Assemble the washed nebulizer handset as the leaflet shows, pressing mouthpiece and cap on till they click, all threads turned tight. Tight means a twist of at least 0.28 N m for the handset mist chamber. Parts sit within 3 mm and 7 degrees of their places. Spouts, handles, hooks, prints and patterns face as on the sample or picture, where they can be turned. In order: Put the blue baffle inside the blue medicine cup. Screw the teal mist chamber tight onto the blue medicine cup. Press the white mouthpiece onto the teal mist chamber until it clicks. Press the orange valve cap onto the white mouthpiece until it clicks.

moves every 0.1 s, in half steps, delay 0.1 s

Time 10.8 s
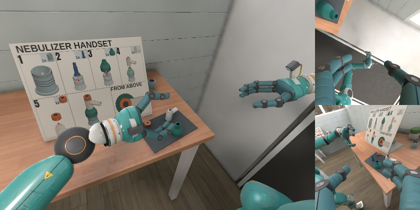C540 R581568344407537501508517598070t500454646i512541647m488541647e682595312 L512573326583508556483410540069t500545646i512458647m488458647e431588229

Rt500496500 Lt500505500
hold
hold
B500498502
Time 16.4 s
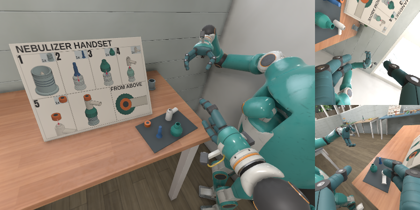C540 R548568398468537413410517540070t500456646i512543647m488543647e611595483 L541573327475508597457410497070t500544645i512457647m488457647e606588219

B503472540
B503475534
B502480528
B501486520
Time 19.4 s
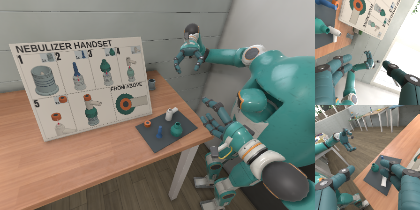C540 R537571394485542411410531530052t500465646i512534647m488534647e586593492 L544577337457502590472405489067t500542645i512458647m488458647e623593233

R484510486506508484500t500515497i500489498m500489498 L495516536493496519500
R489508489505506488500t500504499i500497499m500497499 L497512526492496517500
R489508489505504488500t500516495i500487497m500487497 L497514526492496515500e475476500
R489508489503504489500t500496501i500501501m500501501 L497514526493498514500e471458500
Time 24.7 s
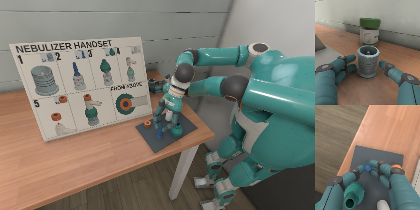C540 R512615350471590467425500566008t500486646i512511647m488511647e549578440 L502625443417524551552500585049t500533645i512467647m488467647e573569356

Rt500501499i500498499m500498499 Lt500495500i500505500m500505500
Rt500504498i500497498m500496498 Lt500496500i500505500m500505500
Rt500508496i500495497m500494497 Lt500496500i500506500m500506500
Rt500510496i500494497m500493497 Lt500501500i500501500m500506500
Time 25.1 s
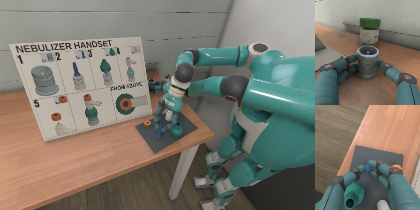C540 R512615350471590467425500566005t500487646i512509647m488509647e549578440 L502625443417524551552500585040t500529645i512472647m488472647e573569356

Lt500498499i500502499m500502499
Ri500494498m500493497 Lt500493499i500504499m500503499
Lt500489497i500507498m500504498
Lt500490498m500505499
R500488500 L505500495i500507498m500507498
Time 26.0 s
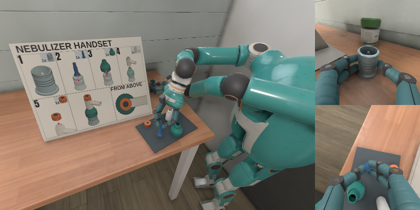C540 R512609350471590467425500566003t500489645i512508647m488509647e549574439 L504625440417524551552500585037t500528645i512473646m488474646e572567354

R511440563507468496500 L515500479
R515458587509456495500 L513502480
R515470595509450495500 L514500482
R515482600509448495500 L513500480
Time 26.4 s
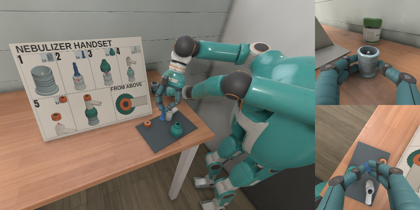C540 R513596359478591466415499552003t500489645i512508647m488509647e550567448 L506625436417524551553500585037t500528645i512473646m488474646e569563351

R513488600507446494500 L515500479
R509494601503448495500 L515500479
R501500603501448496500 L513500480
R495508603499448496500 L513500480
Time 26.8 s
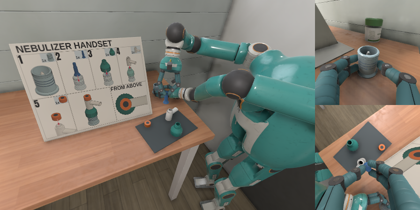C540 R517592381494593465401499515003t500489645i512508647m488509647e556567463 L510625432418524551553500585037t500528645i512473646m488474646e568560348

R490514602497450497500 L513500478
R488520601497452497500 L513500480
R485522599495454497500 L513500480
R486522593493458496500e517492524 L513500480
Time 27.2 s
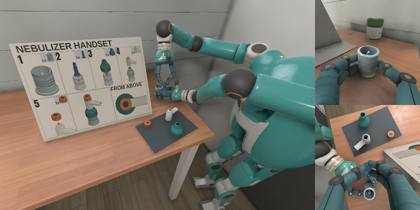C540 R516595406511593464404501473003t500489645i512508647m488509647e561570473 L513625427417524551553500585037t500528645i512473646m488474646e567558345

R486520585493462498500e513482519 L513500480
R489514565496470499500e507482511 L514500482
R494512545496478499500e503484505 L514500482
R496506524498488499500e501488504 L509500487
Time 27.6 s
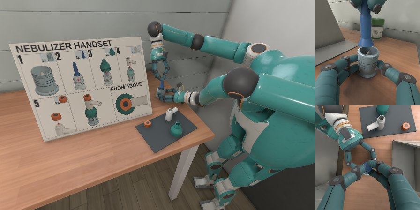C540 R513599424523590463415501448003t500489645i512508647m488509647e564567477 L516625422417524551552500585037t500528645i512473646m488474646e565556343

R498500509500496500500 Le501494502
hold
L500500500
hold
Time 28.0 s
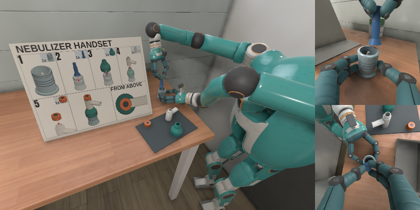C540 R513600427525590464418500443003t500489645i512508647m488509647e564566477 L517625421417524551552500585037t500528645i512473646m488474646e565555342

hold
R507500486502500506500
R514502475501500512500
R513508478501500512500
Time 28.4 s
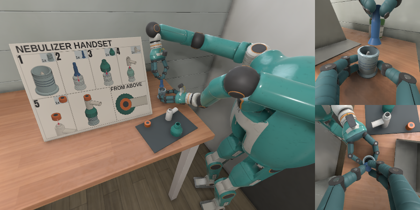C540 R513600426524590464418499443003t500489645i512508647m488509647e565566478 L517626421417524551552500585037t500528645i512473646m488474646e565555342

R508516485501500510500
R504524491
R501530498
R500534500
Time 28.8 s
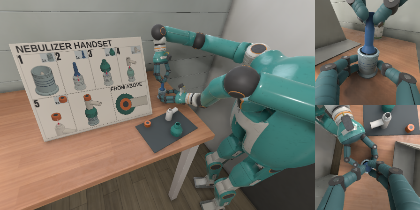C540 R515603422517592465418494443003t500489645i512508647m488509647e567567481 L517625421417524551552500585037t500528645i512473646m488474646e565555342

R500534500
R502530499
R502526499
R500516500
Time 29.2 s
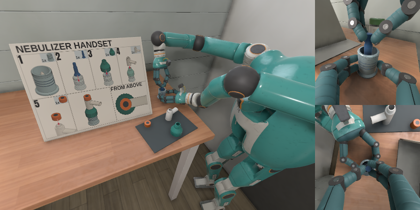C540 R515609422517592465418494443003t500489645i512508647m488509647e568571481 L517626421417524551552500585037t500528645i512473646m488474646e565555342

hold
hold
Rt500506497i500496498m500494497 Lt500487496i500509498m500508498
Rt500502499i500499499m500498499 Lt500477491i500518495m500516495
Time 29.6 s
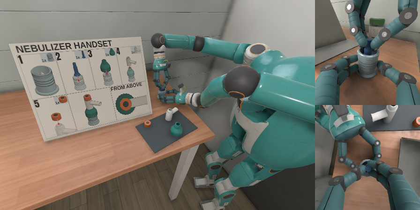C540 R515612422517592465418494443003t500489645i512508647m488509647e568571481 L517625421417524551552500585037t500528645i512473646m488474646e565555342

Rt500499500i500501500m500501500 Lt500467485i500526491m500525491
Rt500498500i500502500m500502500 Lt500467485i500527491m500526491
Rt500497500i500503500m500504500
Rt500496500i500505500m500505500
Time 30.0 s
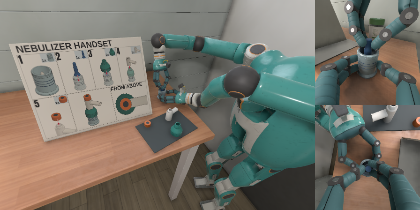C540 R515612422517592465418494444006t500487645i512509647m488510647e568571481 L517626421417524551552500585035t500526644i512474646m488474646e565555342

Rt500488500i500515500m500515500
Rt500481500i500521500m500521500
Rt500475500i500526500m500525500
Rt500480500i500521500m500523499
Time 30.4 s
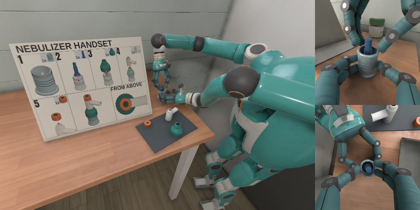C540 R515612422517592465418494443036t500473645i512525647m488526647e568571481 L517625421417524551552500585035t500526644i512474646m488475646e565555342

Rm500514500
Rm500506500
Ri500503500
hold
hold
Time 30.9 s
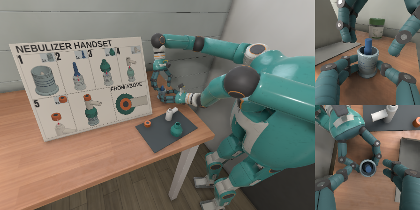C540 R515612422517592465418494443069t500457645i512542647m488543647e568571481 L517626421417524551552500585035t500526644i512474646m488475646e565555342

hold
R500496500
R500482500
R500466494501496502500
R506460469501478510500
R515464440503456518500
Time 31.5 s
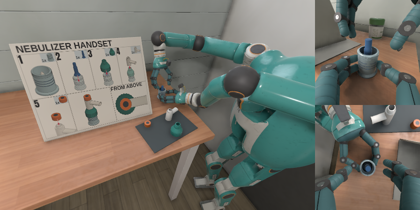C540 R515608422517592465418493443069t500457645i512542647m488543647e568570481 L517625421417524551552500585035t500526644i512474646m488475646e565555342

R520472414505438526500
R525480400505426528500e463488446
R526488396505422528500e458488437
R525494394507422525500e458492429
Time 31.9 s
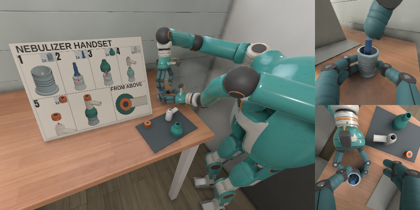C540 R519602405513596475452484414069t500457645i512542647m488543647e561567472 L517626421417524551552500585035t500526644i512474646m488475646e565555342

R525506394508424523500
R523510394510426520500
R522518397510428516500
R520522399510430514500
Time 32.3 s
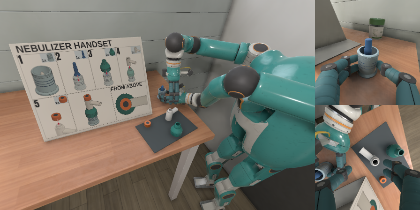C540 R524602385507599486503485401069t500457645i512542647m488543647e552566454 L517626421417524551552500585035t500526644i512474646m488475646e565555342

R519524408509434512500
R515522419510442508500
R512516439508458506500
R507510459505472505500
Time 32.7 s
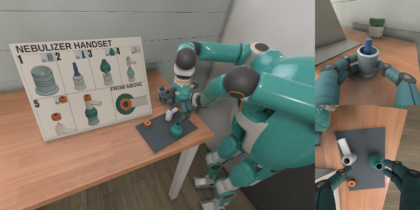C540 R529607362502600498557497418069t500457645i512542647m488543647e548567434 L517626421417524551552500585035t500526644i512474646m488475646e565555342

R503506481502486501500
hold
hold
R501514496t500503500i500497500m500497500
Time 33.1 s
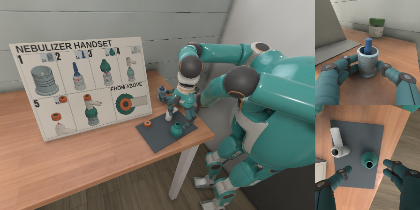C540 R530609357500600501568500426069t500457645i512542647m488543647e547566427 L517626421417524551552500585035t500526644i512474646m488475646e565555342

R500528492t500508500i500494500m500494500
R500538492t500503500i500497500m500497500
R500542492t500510499i500492499m500492499
R501544496t500498500i500501500m500501500
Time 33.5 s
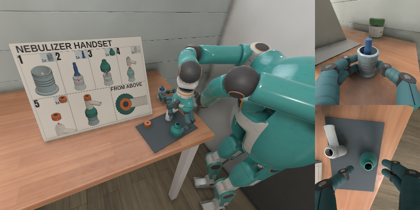C540 R530614355500600500567500426060t500462645i512538647m488539647e547569427 L517626421417524551552500585035t500526644i512474646m488475646e565555342

R501538498m500501500
R502534499
R500528500500498500500e501508504
R500516500
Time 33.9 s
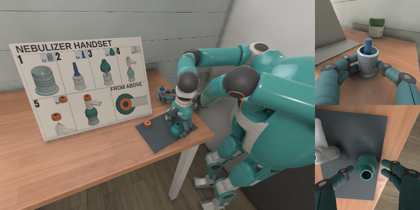C540 R530623355500600500567500426061t500461645i512539647m488538647e548574426 L517626421417524551552500585035t500526644i512474646m488475646e565555342

hold
hold
Rt500504500i500496500m500496500
Rt500505500i500495500m500495500
Rt500505500i500495500m500495500
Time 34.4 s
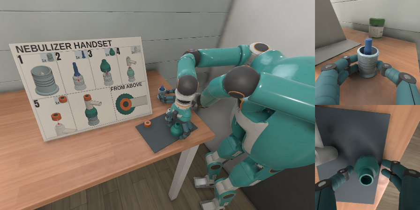C540 R530625355500600500568500426061t500460645i512539647m488538647e548574427 L517625421417524551552500585035t500526644i512474646m488475646e565555342

Rt500505500i500495500m500495500
Rt500505500i500495500m500495500
Rt500505500i500495500m500495500
Rt500505500i500495500m500495500
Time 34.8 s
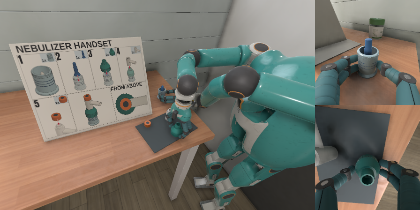C540 R530625355500600500568500426049t500467645i512533647m488532647e548574427 L517626421417524551552500585035t500526644i512474646m488475646e565555342

Rt500499500i500500499m500495500
Rt500506499i500495499m500496499
Rt500520494i500485496m500486496
Rt500532488i500476493m500478493
